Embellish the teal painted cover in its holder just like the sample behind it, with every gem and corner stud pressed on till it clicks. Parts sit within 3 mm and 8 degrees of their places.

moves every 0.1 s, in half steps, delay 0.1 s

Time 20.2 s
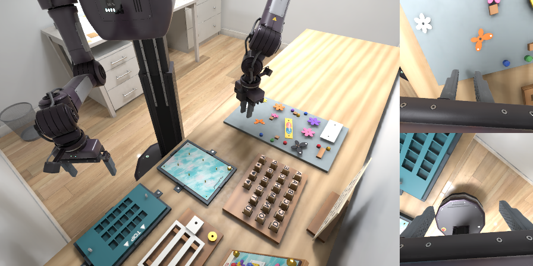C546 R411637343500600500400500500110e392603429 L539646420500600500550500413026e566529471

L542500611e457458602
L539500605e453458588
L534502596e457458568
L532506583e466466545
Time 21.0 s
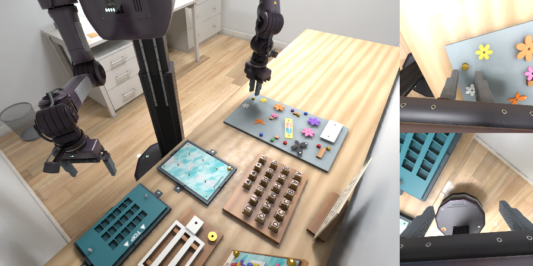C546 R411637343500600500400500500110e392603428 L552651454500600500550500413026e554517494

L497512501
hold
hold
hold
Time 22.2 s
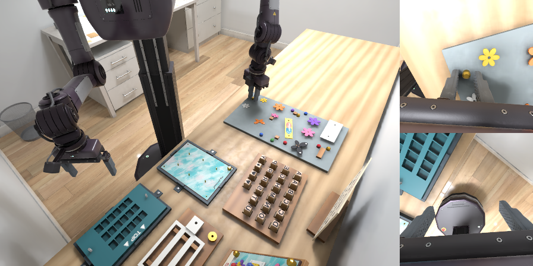C546 R411637343500600500400500500110e392603428 L551658453500600500550500413026e557523490

L499502502
hold
hold
L497498501498500499474
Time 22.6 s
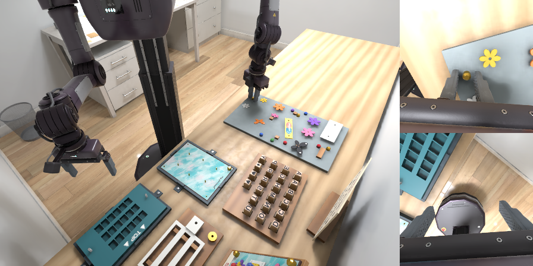C546 R411637343500600500400500500110e392603428 L551659453500600500550500413026e557523490

hold
hold
hold
hold
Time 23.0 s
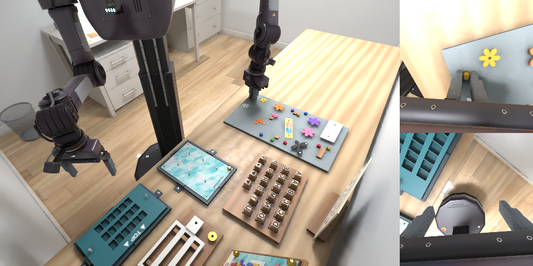C546 R411637343500600500400500500110e392603428 L551659453500600499550499413013e557523490

hold
L499498502
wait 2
L499478502
L496458495
L483448471
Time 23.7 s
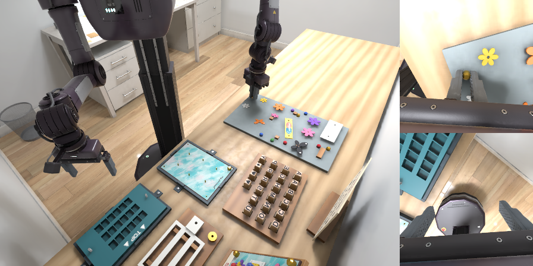C546 R412637343500600500400500500110e392603428 L551654453500600499550499413013e555520492

L468450443e502498496
L458464416e523522472
L450480396e545544433
L446492390e554552402
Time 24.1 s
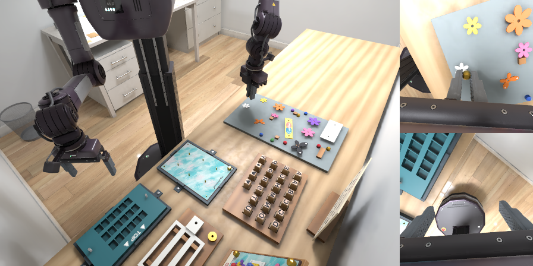C546 R411637343500600500400500500110e392603428 L542646435500600499550499414013e560523486

L444498389e550552384
L446498390e538546373
L445496391500500500500
L443496391
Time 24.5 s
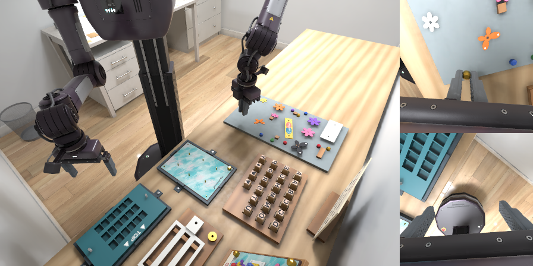C546 R412637343500600500400500500110e392603429 L531646410500600500550500413013e568533458

L443498391
L444498389
L444498389
L445498391e460510381
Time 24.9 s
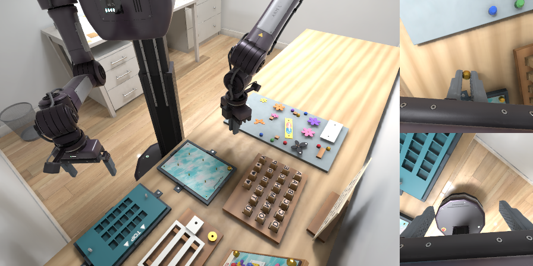C546 R411637343500600500400500500110e392603429 L519646384500600500550500413013e565538428

L445498391e450506387
L445496391e443508397
L445496391e437510407
L445498391e426512411
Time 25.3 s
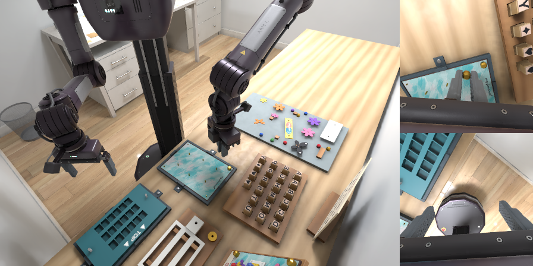C546 R411637343500600500400500500110e392603429 L507646359500600500550500413013e552540405

L449502398e422514420
L453508407e421516431
L459514421e425516444
L472526445
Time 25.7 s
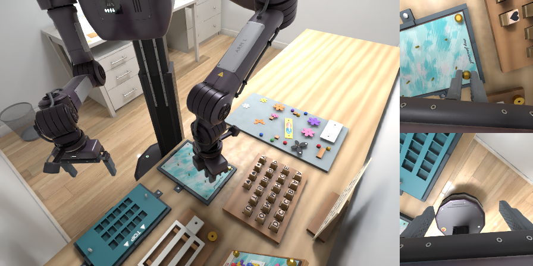C546 R411637343500600500400500500110e392603429 L496648338500600500550500413013e536543390

L482536469
L493536487
L497526496
L499514502
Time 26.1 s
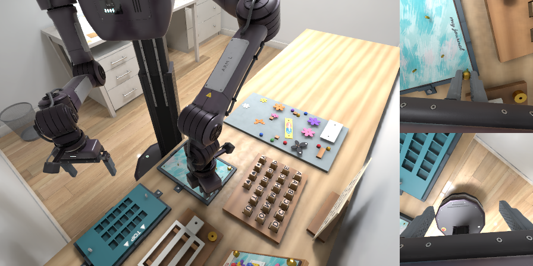C546 R411637343500600500400500500110e392603429 L494656333500600500550500413013e529547387

hold
hold
hold
L501498503
L503500504
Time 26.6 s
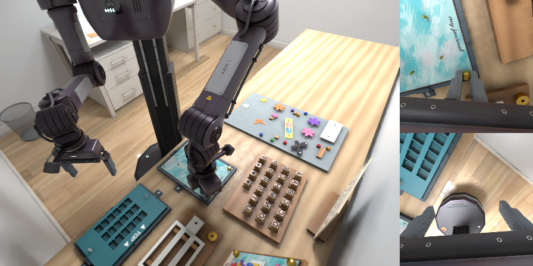C546 R411637343500600500400500500110e392603429 L494656333500600500550500413013e529548387

hold
L501502503
L499504502
L499506502
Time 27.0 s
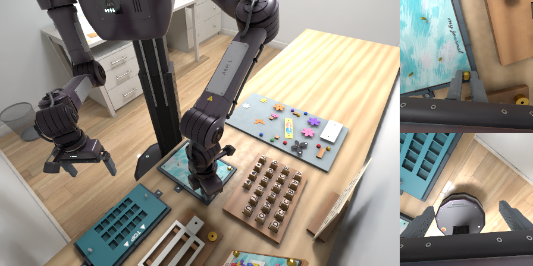C546 R411637343500600500400500500110e392603429 L495657333500600500550500413013e529548387

L499504502
hold
L498500504
hold
hold
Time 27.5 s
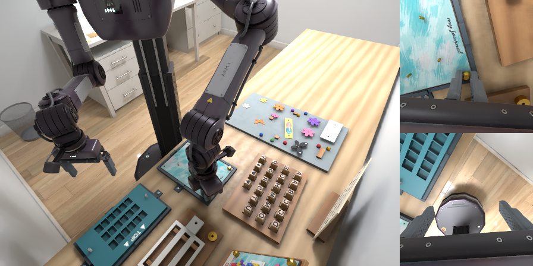C546 R411637343500600500400500500110e392603429 L495658333500600500550500413013e529549387

L499502502
L499504502
L498506504
L498508504
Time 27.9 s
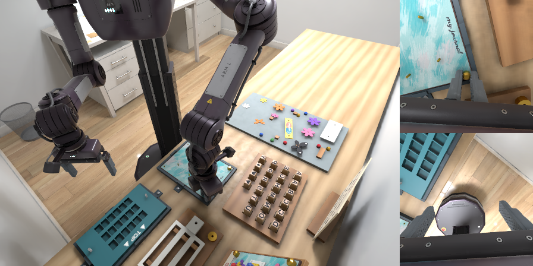C546 R411637343500600500400500500110e392603429 L495658333500600499550499413013e528549387

L498510504
hold
hold
L499504502
L499498502502500501510
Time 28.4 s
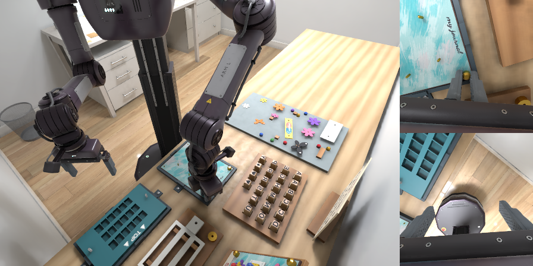C546 R411637343500600500400500500110e392603429 L495658333500600499550499413013e528549387

L499498502500500500509
hold
hold
hold
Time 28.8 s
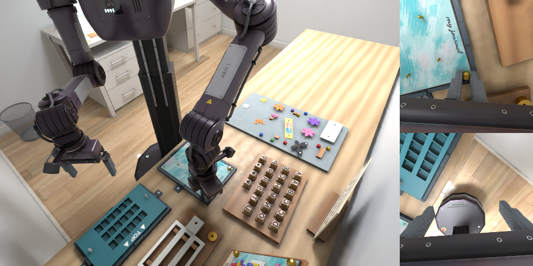C546 R411637343500600500400500500110e392603429 L495658333500600500550500413020e528549387

hold
L498496504
L498486504
L499478502
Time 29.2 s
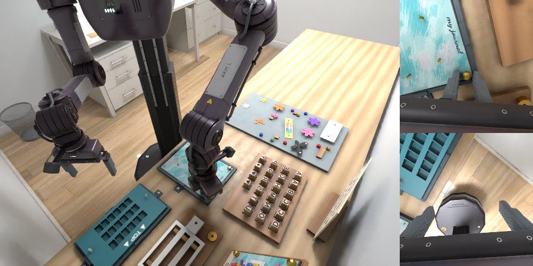C546 R411637343500600500400500500110e392603429 L495658333500600500550500413022e529548387

L501480503
L500486504
hold
hold
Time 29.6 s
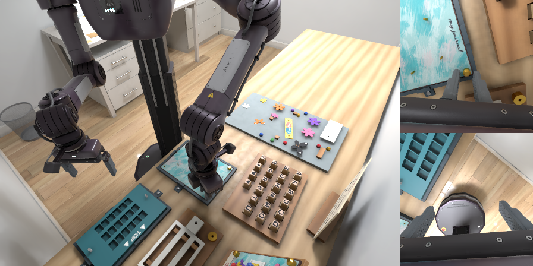C546 R411637343500600500400500500110e392603429 L495655333500600500550500413022e530547387

L499498502500500500478
hold
hold
L498498504
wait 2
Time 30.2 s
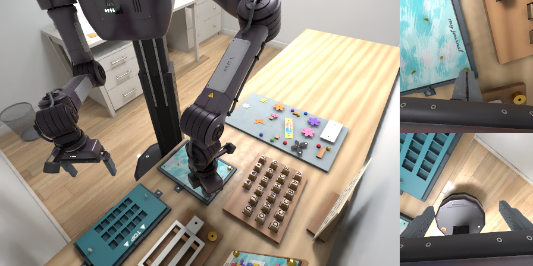C546 R411637343500600500400500500110e392603429 L495655334500600500550500413000e530547387

hold
L499502502
L499508502
L498510504
L498508504
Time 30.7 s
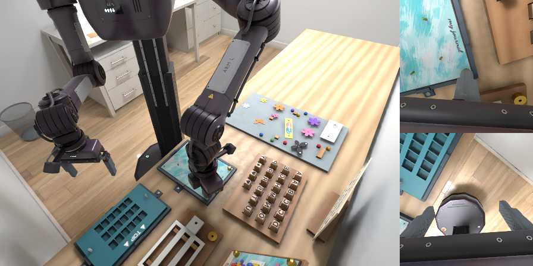C546 R411637343500600500400500500110e392603429 L495656333500600500550500413000e530548387

L498512504
L498516504
hold
hold
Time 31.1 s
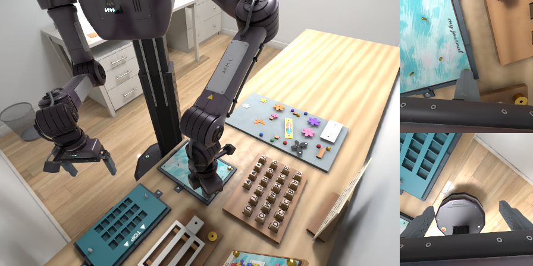C546 R411637344500600500400500500110e392603429 L495656333500600499550499414000e529548387

hold
L499502502
L501488503
L500470504500502500500
L506456510500506500500e516472504
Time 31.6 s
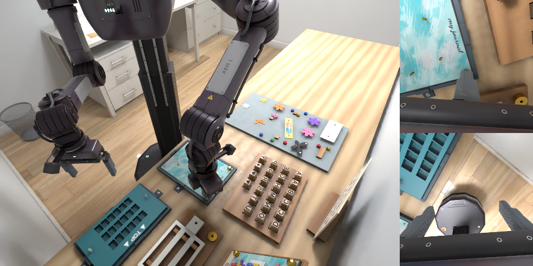C546 R411638343500600500400500500110e392603429 L495655333500600500550500413000e531547387

L526456529499516502500e538466517
L552462551500526500526
L573476568500534500500
L586490577500540500500
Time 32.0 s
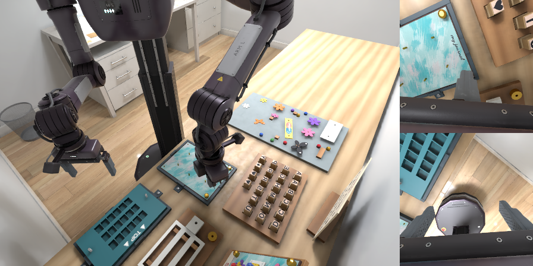C546 R411637343500600500400500500110e392603429 L503646341500600499536499407000e544539396

L589496581500540500500
L589498581500540500500
L587498580501540498500
L586498582501540498500e545484579
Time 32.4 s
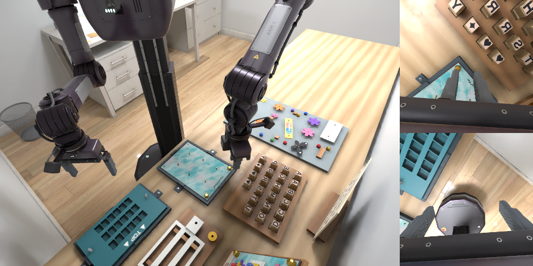C546 R412637343500600500400500500110e392603429 L524646359500600499506499400026e559536415

L588500583500540500500
L589500581500540500500
L590500584501540498500
L586498582500540500500
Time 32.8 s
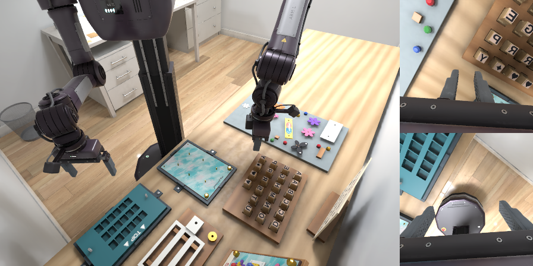C546 R411637343500600500400500500110e392603429 L544646377500600499475499403026e567534437

L586498582500540500500
L589498581501540498500
L589498581501540498500
L587498580500540500500
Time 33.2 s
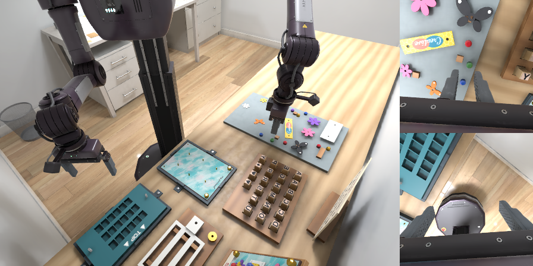C546 R411637343500600500400500500110e392603429 L564646395500600500447500415026e568535459

L587500580500540500500
L582500577501538498500
L573502568499534497500
L564506559498530499500
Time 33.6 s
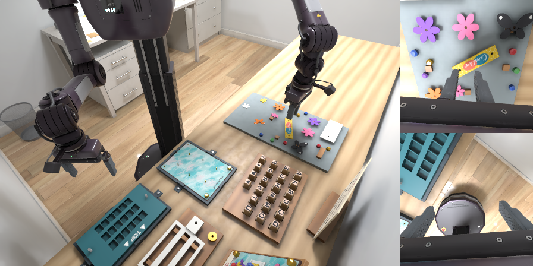C546 R411637343500600500400500500110e392603429 L583646412500600500425500434026e566533471

L551512546500526500500
L535520533501520498500
L516524517501512498500
L503522508500506500500
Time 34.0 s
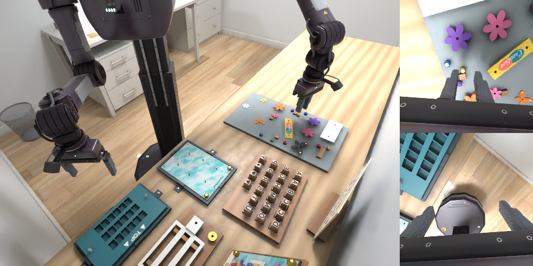C546 R411637343500600500400500500110e392603429 L593650421500600500414500449026e566532470

L497512501
hold
hold
L498498504500500500497
hold
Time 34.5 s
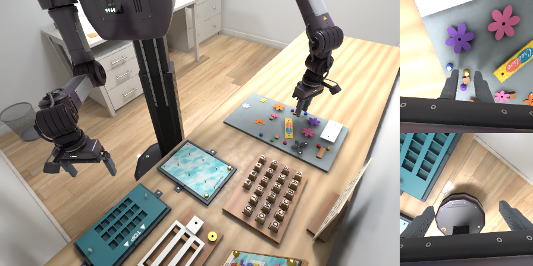C546 R411637343500600500400500500110e392603429 L593652421500600500413500450026e567532469

hold
L498506499
L496512498
L496516500
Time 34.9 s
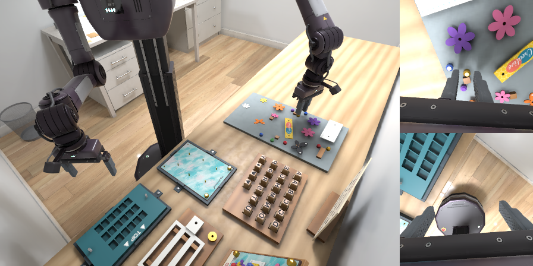C546 R411637343500600500400500500110e392603429 L594654421500600500413500450023e567532468

L497516501
L498512504
L499510502
L498506504
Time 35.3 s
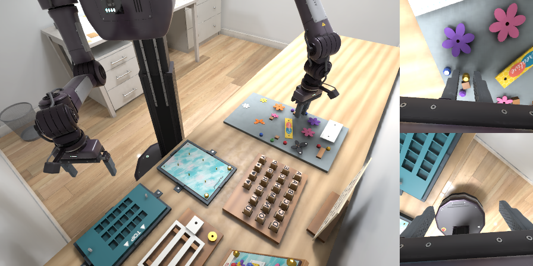C546 R411637343500600500400500500110e392603429 L593657420500600500413500450023e567533465

L496504503
hold
hold
L499496502500500500477
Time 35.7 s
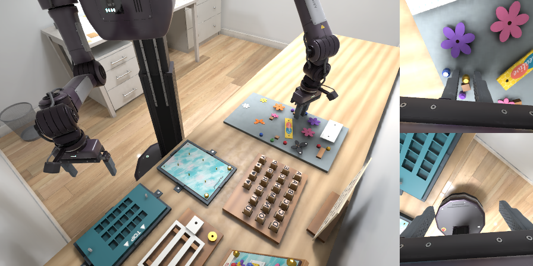C546 R411637343500600500400500500110e392603429 L593658421499600500413500450023e568533464

hold
hold
hold
hold
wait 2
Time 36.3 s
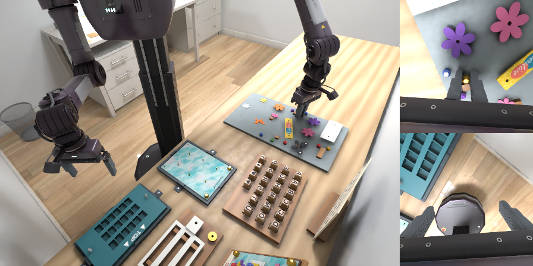C546 R411637343500600500400500500110e392603429 L593658421499600500413500450013e568533464

hold
L497478501
L491458500
L464448495
L434448484
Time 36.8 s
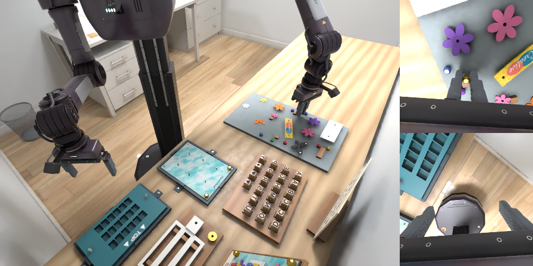C546 R412637343500600500400500500110e392603429 L592653420500600500413500450013e566531470

L407462475
L388480468
L381492464500500500500
L379498465
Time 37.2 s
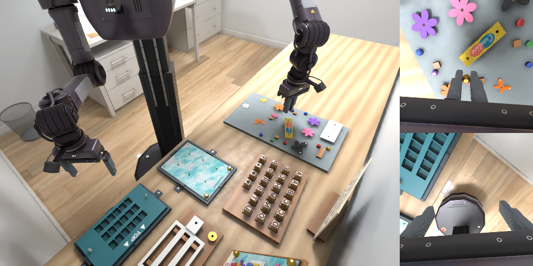C546 R411637343500600500400500500110e392603429 L571646414500600500413500450013e566530471

L379498465e509514460
L379498468
L379498468
L378498467
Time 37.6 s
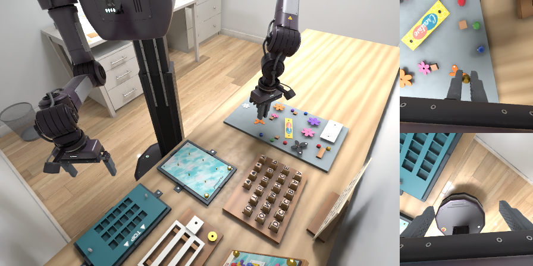C546 R411637343500600500400500500110e392603429 L544646406500600500413500450013e568533459

L379498465
L380498466
L380498466e478520370
L379498468
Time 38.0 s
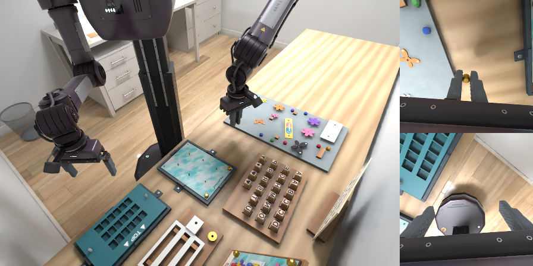C546 R411637343500600500400500500110e392603429 L517646398500600500413500450013e566538433

L383498465
L383502470
L395508473
L411516477
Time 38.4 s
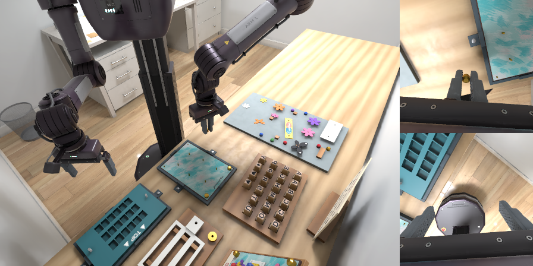C546 R411637343500600500400500500110e392603429 L492646390500600500413500450013e553544406

L437528483e442524441
L460536491e458520463
L479534496
L495528502
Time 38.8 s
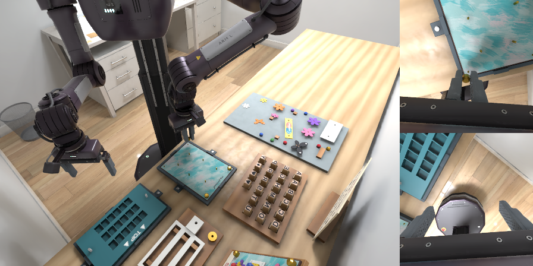C546 R411637343500600500400500500110e392603429 L479653387500600500413500450013e543549397

L501514503
hold
L499498502
hold
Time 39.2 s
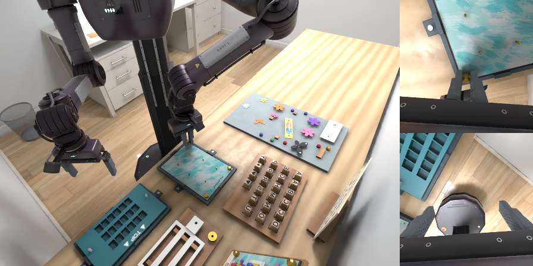C546 R411637343500600500400500500110e392603429 L479656387500600500413500450013e543550398

hold
L499502502
L498504504
L498506504
L499508502
